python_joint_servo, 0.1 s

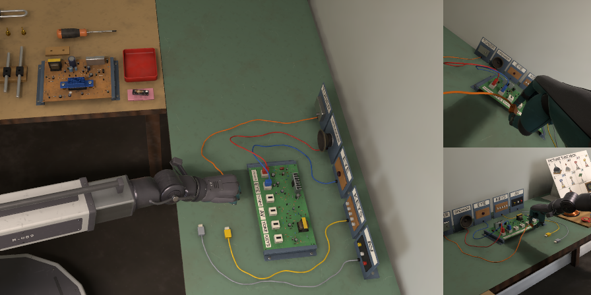R joints 7 79 75 -19 -20 27, 771 -91 86, 39 -4 -92, 87 -30 39, 0, tips 14 32 121, 17 60 122, 7 33 70, -8 29 64, -17 31 57. Torso joints 552. Base. Camera 333 -633 1396, 31 44 -84, 88 -48 7
arm.servo_j([0.118, 1.378, 0.075, -0.330, -0.354, 0.470])
arm.gripper.move(0.000)
arm.move_thumb(0.014, 0.032, 0.121)
arm.move_index(0.017, 0.060, 0.122)
arm.move_middle(0.007, 0.033, 0.070)
arm.move_ring(-0.008, 0.029, 0.064)
arm.move_little(-0.017, 0.031, 0.057)
torso.move(0.552)
base.move(0.000, 0.000, 0.000)

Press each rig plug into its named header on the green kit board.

arm.servo_j([0.189, 1.390, 0.104, 0.216, -0.353, 0.032])
arm.move_thumb(0.016, 0.049, 0.115)
arm.move_index(0.018, 0.046, 0.118)
arm.move_middle(0.007, 0.032, 0.071)
arm.move_ring(-0.008, 0.029, 0.063)
arm.move_little(-0.017, 0.031, 0.058)
